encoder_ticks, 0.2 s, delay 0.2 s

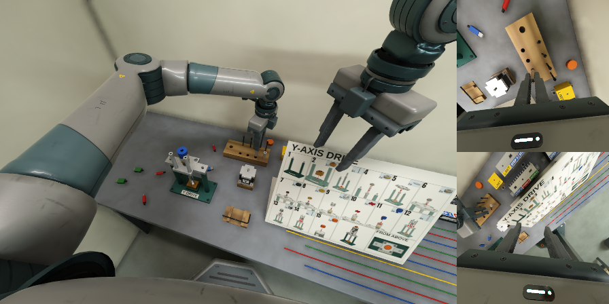R joints 115 44 -86 133 -63 93 -30, 404 -180 1107, 0 0 -100, -87 -50 0, 61. L joints 91 10 -98 88 -89 82 -39, 606 -37 885, 0 0 -100, 90 -45 0, 11. Torso joints 680. Base. Head 9 50. Camera 133 10 1400, 63 10 -77, 15 -99 0
3352,2550,1067,3559,1331,3107,1707,61,3079,2161,928,3047,1030,2978,1608,11,680,0,0,2048,2147,2617

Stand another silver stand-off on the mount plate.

3353,2550,1067,3559,1331,3107,1707,61,3182,2187,1003,3066,1134,3076,1555,0,680,0,0,2048,2147,2615
